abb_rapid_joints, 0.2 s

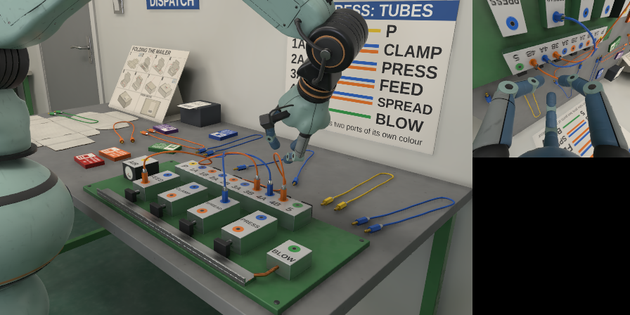R joints 67 46 78 35 76 -125, 300 -443 154, 32 45 -83, 66 53 54, 27, tips 0 -21 147, 19 11 147, -18 11 147. Torso joints 292. Base. Camera -382 -778 406, 78 52 -34, 55 -83 0
MoveAbsJ [67.1,46.4,78.3,35.0,75.9,-125.0], vmax, fine, tool0;
g_MoveTo 26.7;
Set_thumb [0.0,-21.2,146.8];
Set_index [18.8,10.6,146.6];
Set_middle [-18.4,10.7,146.6];
Set_torso [292.3];
Set_base [0.0,0.0,0.0];

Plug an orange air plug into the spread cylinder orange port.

MoveAbsJ [61.8,42.5,81.9,31.1,74.4,-112.5], vmax, fine, tool0;
g_MoveTo 26.4;
Set_thumb [0.0,-21.3,146.8];
Set_index [18.5,10.5,146.5];
Set_middle [-18.6,10.7,146.8];
Set_base [-0.1,-0.1,0.0];
